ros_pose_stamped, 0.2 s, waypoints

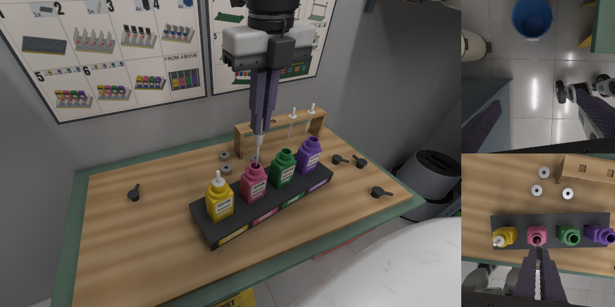R 402 -275 276, 0 -1 -100, -18 -98 1, 7. L 249 360 98, 0 0 -100, 0 -100 0, 128. Base. Head -32 42. Camera 141 -44 508, 63 -40 -67, -53 -85 0
right_pose: {position: {x: 0.4024, y: -0.2749, z: 0.2762}, orientation: {x: 0.996, y: -0.089, z: 0.000, w: 0.006}}
right_gripper: {position: 0.0074}
left_pose: {position: {x: 0.2494, y: 0.3600, z: 0.0980}, orientation: {x: 1.000, y: 0.000, z: 0.000, w: 0.000}}
left_gripper: {position: 0.1280}
base: {forward: 0.0000, left: 0.0000, turn_left: 0.000}
head: {pan: -0.559, tilt: 0.729}

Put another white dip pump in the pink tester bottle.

right_pose: {position: {x: 0.4012, y: -0.2731, z: 0.2392}, orientation: {x: 0.996, y: -0.090, z: -0.001, w: 0.002}}
right_gripper: {position: 0.0004}
left_pose: {position: {x: 0.2497, y: 0.3597, z: 0.0982}, orientation: {x: 1.000, y: 0.000, z: 0.000, w: 0.000}}
base: {forward: -0.0002, left: 0.0000, turn_left: 0.000}
